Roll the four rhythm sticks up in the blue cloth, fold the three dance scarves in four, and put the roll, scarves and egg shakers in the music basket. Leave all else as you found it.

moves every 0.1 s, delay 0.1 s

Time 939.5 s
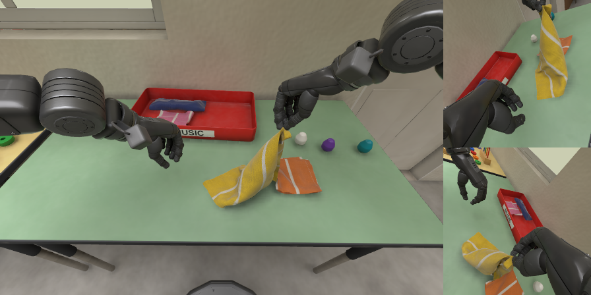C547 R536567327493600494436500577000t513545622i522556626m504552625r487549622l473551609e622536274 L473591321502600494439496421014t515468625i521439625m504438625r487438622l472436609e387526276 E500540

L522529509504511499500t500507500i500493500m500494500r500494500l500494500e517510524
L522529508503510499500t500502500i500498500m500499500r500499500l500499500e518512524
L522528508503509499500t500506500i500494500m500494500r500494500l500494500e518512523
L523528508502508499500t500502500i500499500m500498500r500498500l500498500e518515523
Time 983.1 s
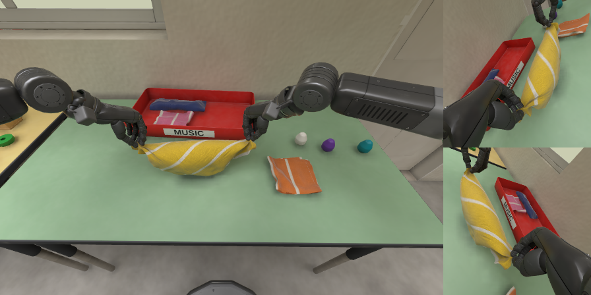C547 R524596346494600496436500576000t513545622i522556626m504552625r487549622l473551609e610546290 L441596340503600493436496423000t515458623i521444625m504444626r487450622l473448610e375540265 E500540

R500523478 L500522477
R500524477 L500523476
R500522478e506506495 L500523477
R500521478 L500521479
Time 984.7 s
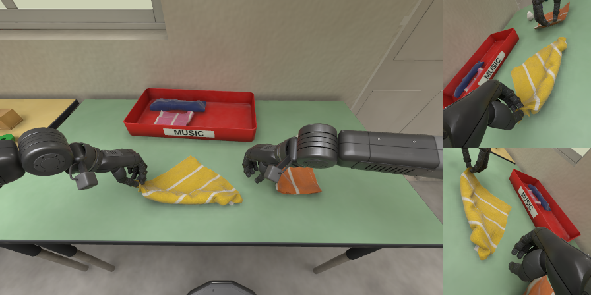C547 R525615326494600496436500576015t515532625i521561626m504562626r487562622l472563609e617554284 L441615321503600493436496423000t515458623i521444625m504444626r487450622l473448610e368549254 E500540

R499495502501498499500t500499500i500501500m500501500r500501500l500502500
R497491506501496499500t500493500i500507500m500507500r500506500l500507500
R495486509501496499500t500499500i500501500m500501500r500501500l500501500
R493483511501496499500t500494500i500506500m500506500r500506500l500506500
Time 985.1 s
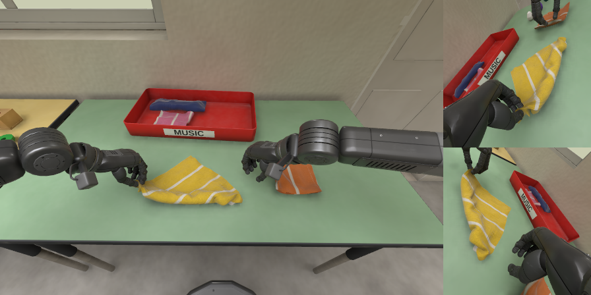C547 R524612328495600496433500574026t515526625i521568625m504567626r487568622l472570609e616552285 L441615321503600493436496423000t515458623i521444625m504444626r487450622l473448610e368549254 E500540

R493482511501497499500t500499500i500501500m500501500r500501500l500501500
R494485510501497499500t500494500i500506500m500506500r500506500l501506500e491489507
R495488508e494491505
R497493505500499500500e496494503
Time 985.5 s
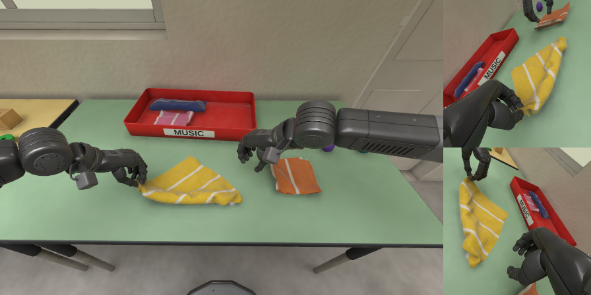C547 R522606332497600497430500572032t515523625i521571626m504571626r487571622l472573609e614549287 L441615321503600493436496423000t515458623i521444625m504444626r487450622l473448610e368549254 E500540

Rr500501500l500501500
hold
hold
hold
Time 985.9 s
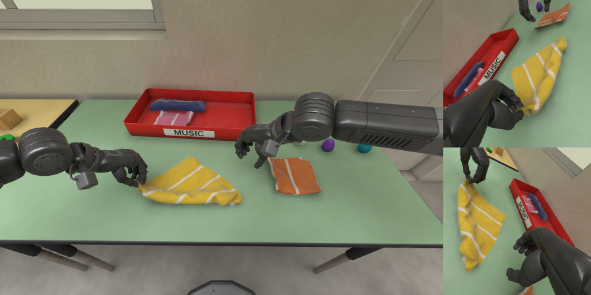C547 R521604333497600497429500571040t515520625i521574626m504574626r487575622l473577609e613547288 L441615321503600493436496423000t515458623i521444625m504444626r487450622l473448610e368549254 E500540

hold
R495501502500496500500
R489501504501492500500
R483502507501488500500
R480502508501485500500t500499500m500501500r500501500l500501500
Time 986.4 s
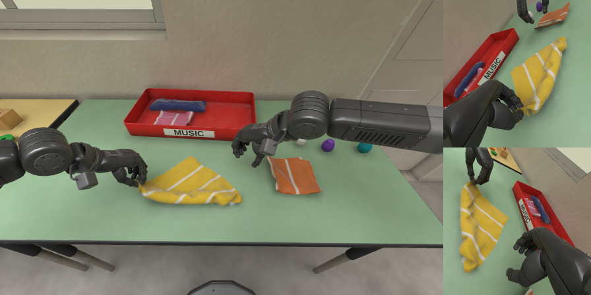C547 R518604334497600498425500566040t515519625i521574626m504574626r487575622l473577609e611548289 L441615321503600493436496423000t515458623i521444625m504444626r487450622l473448610e368549254 E500540

R477502509501483500500
R476503509501482500500i500501500
R475504509501482500500
R476505509501482499500
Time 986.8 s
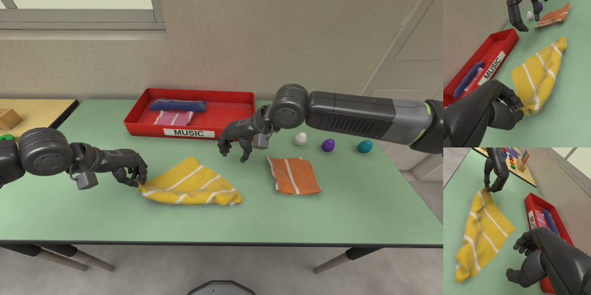C547 R509605338498600498411499546041t515519625i521575626m504575626r487576622l473577609e603550296 L441615321503600493436496423000t515458623i521444625m504444626r487450622l473448610e368549254 E500540

R476506509501481499500
R477506508501482500500t500499500m500501500l500501500e474509514
R477507507501482500500
R477507507501482500500i500501500r500501500
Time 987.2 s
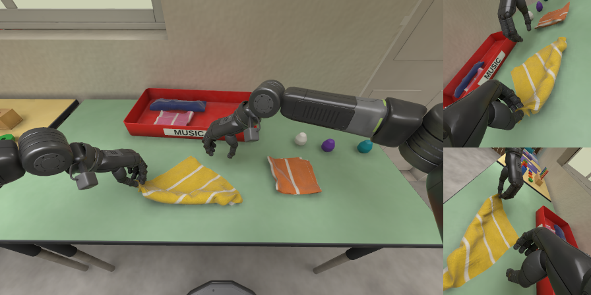C547 R499607342500600499402500522042t515518625i521575626m504576626r487576622l473578609e593554302 L441615321503600493436496423000t515458623i521444625m504444626r487450622l473448610e368549254 E500540

R477507506501481500500
R477507506501481500500
R476508506501482500500
R476510506501482500500
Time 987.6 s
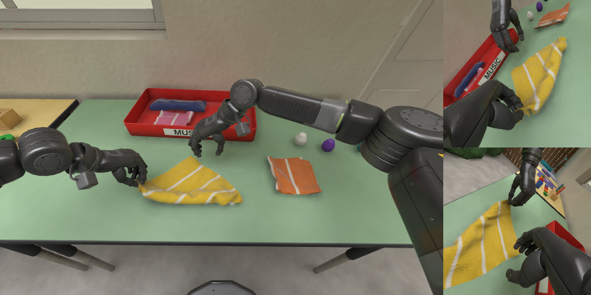C547 R490610345500600499400500496043t515518625i521576626m504576626r487576622l473578609e580559307 L441615321503600493436496423000t515458623i521444625m504444626r487450622l473448610e368549254 E500540

R474512505501481500500
R473514505500481500500
R473516505500482501500
R476517505500482501500
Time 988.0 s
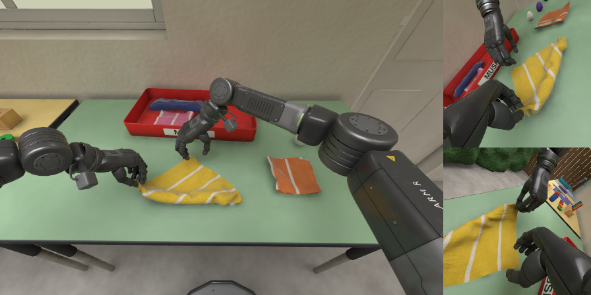C547 R479615347500600499405500470043t515518625i521576626m504576626r487577622l473578609e563564309 L441615321503600493436496423000t515458623i521444625m504444626r487450622l473448610e368549254 E500540

R482516503501482500500
R488514501501483500500
R494513500501490500500
R497512500500496500500
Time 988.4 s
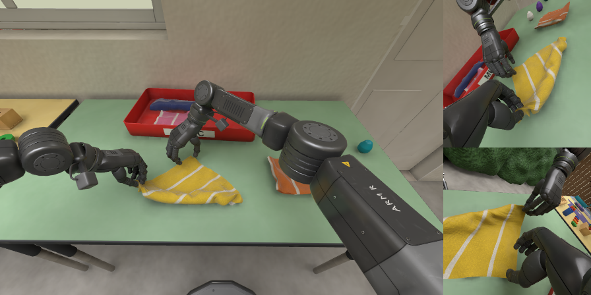C547 R472621348499600499415499448043t515518625i521576626m504576626r487577622l473578609e543567308 L441615321503600493436496423000t515458623i521444625m504444626r487450622l473448610e369549254 E500540

R500511500
R500510499
R500509499
R500508499
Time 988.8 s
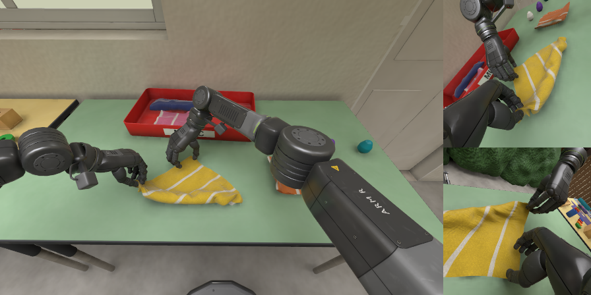C547 R471625348500600499415499447043t515518625i521576626m504576626r487577622l473578609e539569307 L441615321503600493436496423000t515458623i521444625m504444626r487450622l473448610e369549254 E500540

R500506500
R501504500
hold
R501501499
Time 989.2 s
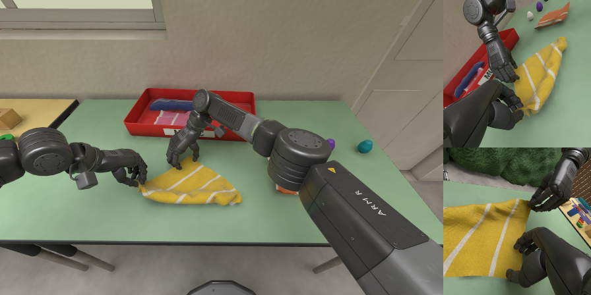C547 R471627348500600499415499447043t515518625i521576626m504576626r487577622l473578609e538571306 L441615321503600493436496423000t515458623i521444625m504444626r487450622l473448610e369549254 E500540

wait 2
R501501499
R501502499
R501503499
R501503500
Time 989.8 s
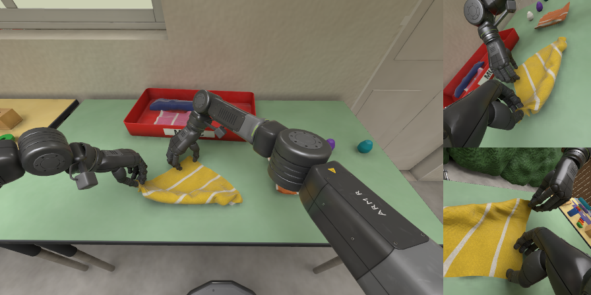C547 R471628348500600499415499447043t515518625i521576626m504576626r487577622l473578609e538571306 L441615321503600493436496423000t515458623i521444625m504444626r487450622l473448610e369549254 E500540

R500503500
R501504499
R501504499
Rm501500500
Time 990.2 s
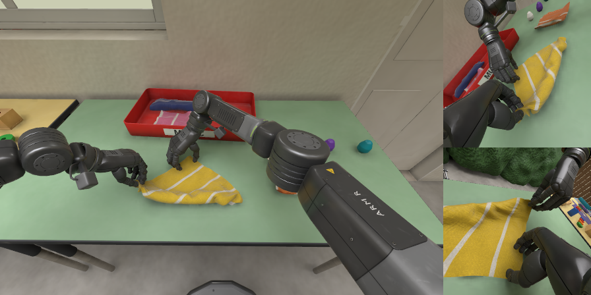C547 R471628349500600500415500447043t515518624i521576626m504576625r487577622l473578609e537571306 L441615321503600493436496423000t515458623i521444625m504444626r487450622l473448610e369549254 E500540

hold
Rm501501500
hold
R501503499t500499500
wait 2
Rt500502500i500498500m499500500r500495500l500496500
Rt500507499i500496499m499498499r500494500l500494500
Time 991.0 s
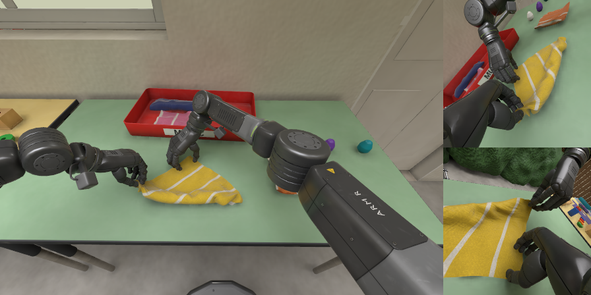C547 R471628348500600500415500447044t515517624i521576626m505576625r487577622l473578609e537571306 L441615321503600493436496423000t515458623i521444625m504444626r487450622l473448610e369549254 E500540

R501504500t501510499i500495499
Ri500496499m500498500r500497500
Ri500497500m500498500r500498500l500498500
R501503499500500501500t500505499i500497500m500497500r500498500l500498500
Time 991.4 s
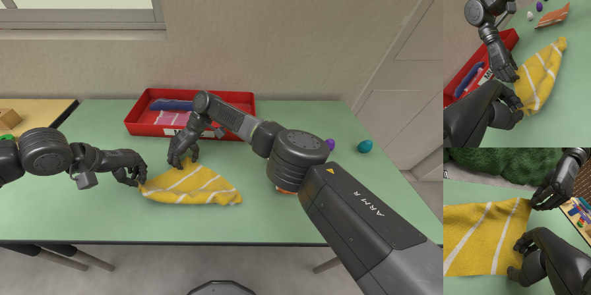C547 R471628349500600500415500447034t515524624i521571625m504574624r487571622l472573609e537571306 L441615321503600493436496423000t515458623i521444625m504444626r487450622l473448610e369549254 E500540

Rr500498500l500497500
Rt500504500i500497500m500497500r500498500
R501504499499500501500r500498500l500498500
Rt500503500i500497500m500498500r500497500l500498500
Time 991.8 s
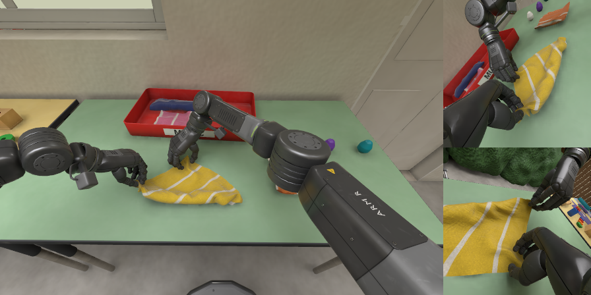C547 R471628349499600500415499447026t515529623i521569625m504571624r487568622l472570609e538571306 L441615321503600493436496423000t515458623i521444625m504444626r487450622l473448610e369549254 E500540

Rt500503500i500497500m500498500r500497500l500497500
Rm500497500
R501503499500500501500t500503500i500498500r500498500l500497500
R501504499i500498500m500498500r500498500
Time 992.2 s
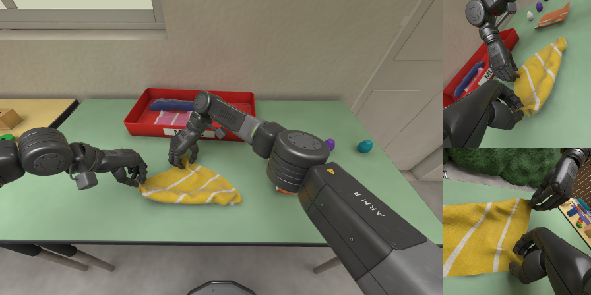C547 R471628349499600499415498447020t515532623i521565625m504568625r487565622l472567609e538572306 L441615321503600493436496423000t515458623i521444625m504444626r487450622l473448610e369549254 E500540

R501504499499500501500t500503500i500498500m500498500r500498500l500498500
Ri500497500m500498500r500498500l500498500
Rm500498500r500498500
Rt500502500i500497500m500498500r500498500l500498500
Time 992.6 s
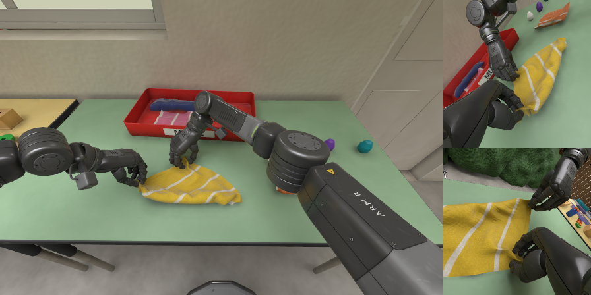C547 R471628349498600499415497447015t515535623i521563625m504566625r487563622l472565609e537572306 L441615321503600493436496423000t515458623i521444625m504444626r487450622l473448610e369549254 E500540

Rt500502500m500498500r500498500l500498500
Rt500502500i500498499m500498500r500498500l500498500
Rt501505499i500496499m500497500r500498500l500498500
Rt501506499i500496499m500497500r500498500
R501503499500500501500t501505498i500496499l500498500
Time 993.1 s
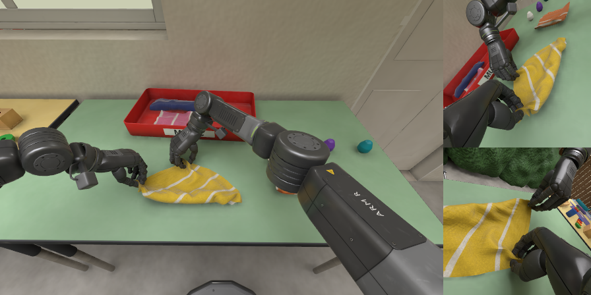C547 R471628349498600499415497447007t516539622i521560624m504562624r487559622l472561609e537572306 L441615321503600493436496423000t515458623i521444625m504444626r487450622l473448610e369549254 E500540

R502503499499500501500t500504499i500496499m500498500r500498500
R502503500499500501500t500503499m500498500r500498500l501498500
R502503500499500501500
hold
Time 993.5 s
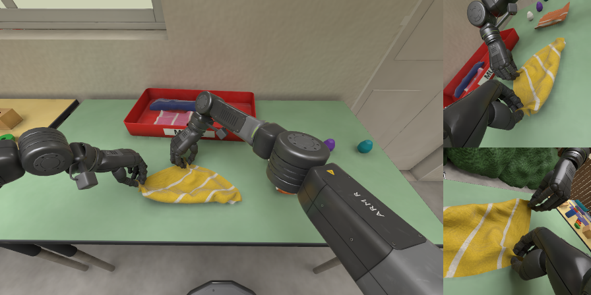C547 R471629349496600498415496447002t516542621i521558624m504560624r487558622l472560609e537572306 L441615321503600493436496423000t515458623i521444625m504444626r487450622l473448610e369549254 E500540

R502503499499500501500t500503499i500497499r500499500l500499500
hold
Ri500496499
Rm500498499
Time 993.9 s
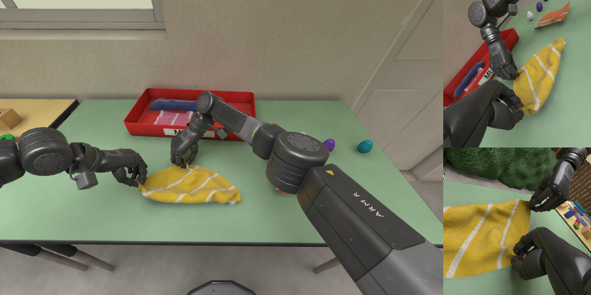C547 R471629348495600497415494447001t516542621i521558624m504559624r487555622l472557609e537572306 L441615321503600493436496423000t515458623i521444625m504444626r487450622l473448610e369549254 E500540

hold
Rm500498500
hold
hold
Rt501504499r500499500l500499500
Rt501505499i499495499
hold
Rm500498499
Rt501506498i500494498m500497499r500499500l500499500
R502503500
hold
hold
R501501500
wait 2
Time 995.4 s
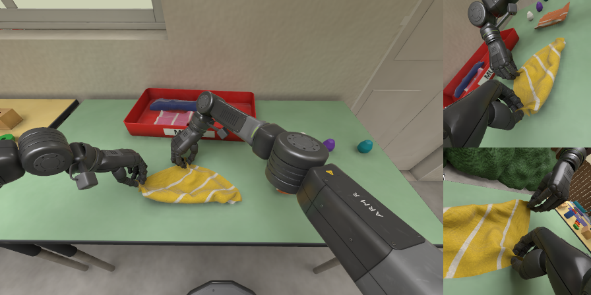C547 R471628349495600496415494447001t516542622i521557625m504558624r487554622l472556609e537572306 L441615321503600493436496423000t515458623i521444625m504444626r487450622l473448610e369549254 E500540

hold
R502501499
hold
hold
R501500499
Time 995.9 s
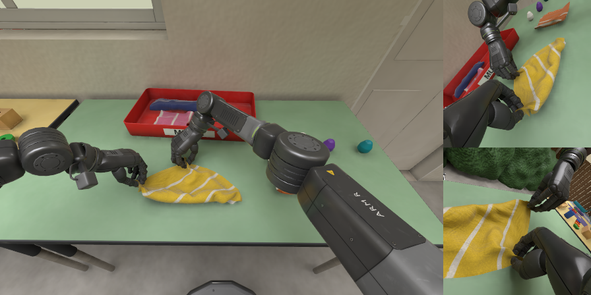C547 R471628348495600496415494447001t516542622i521557625m504558624r487554622l472556609e537572306 L441615321503600493436496423000t515458623i521444625m504444626r487450622l473448610e369549254 E500540

hold
hold
R501498500
R501496500
R500495499
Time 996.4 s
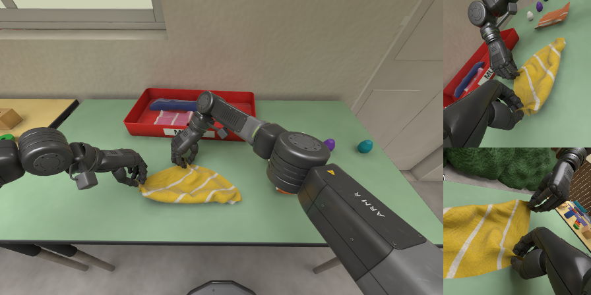C547 R471628348495600496415494447001t516542622i521557625m504558624r487554622l472556609e538572306 L441615321503600493436496423000t515458623i521444625m504444626r487450622l473448610e369549254 E500540

R500494499
R501491499
R501488500
R501485500
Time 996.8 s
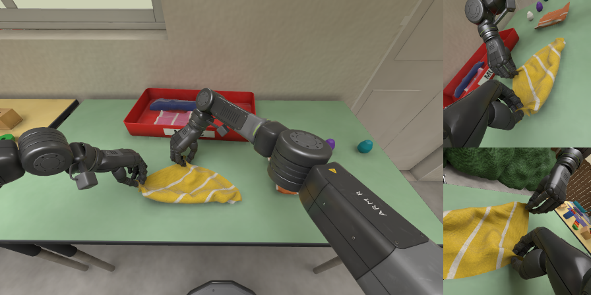C547 R471625348495600497415494447001t515542622i521557625m504558624r487554622l472556609e539571306 L441615321503600493436496423000t515458623i521444625m504444626r487450622l473448610e369549254 E500540

R501482499
R501484499
R501488499
R501493499
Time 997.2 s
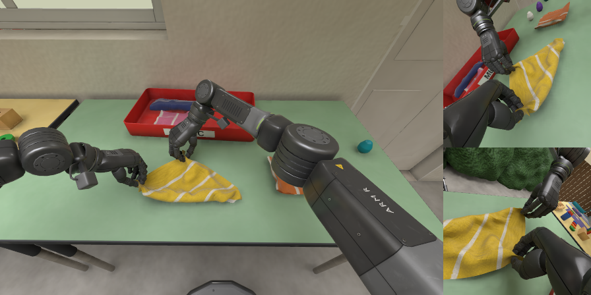C547 R471619349495600497415494447001t515542622i521557625m504558624r487554622l472556609e540568307 L441615321503600493436496423000t515458623i521444625m504444626r487450622l473448610e369549254 E500540

Rt501507498
hold
hold
Rm501497499r500499500l500499500
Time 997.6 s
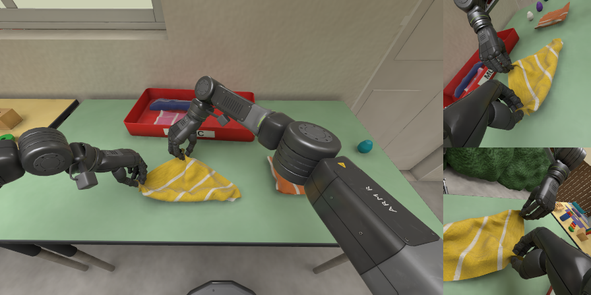C547 R471617348495600497415494447000t515542622i521557625m504558624r487554622l472556609e540567307 L441615321503600493436496423000t515458623i521444625m504444626r487450622l473448610e369549254 E500540

hold
Ri499493498
hold
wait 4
R505496498502502501500 L503496501501503500500
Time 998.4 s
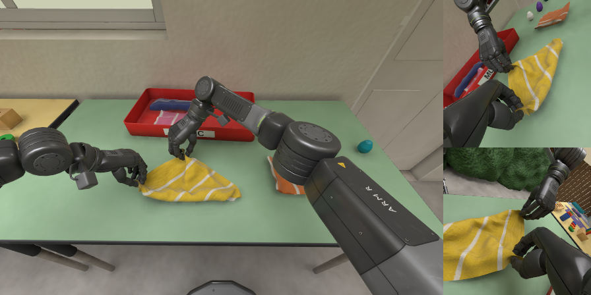C547 R471617348495600496415494447000t515542622i521557625m505557624r487553622l472555609e540567307 L441615321503600493436496423000t515458623i521444625m504444626r487450622l473448610e369549254 E500540

R509491497503505501500 L504492503503507501500
R515485496504508501500 L506487505504511502500
R516481494505509501500e545492504 L506485507505513502500
R518478493506510502500e547489502 L506482508505514502500
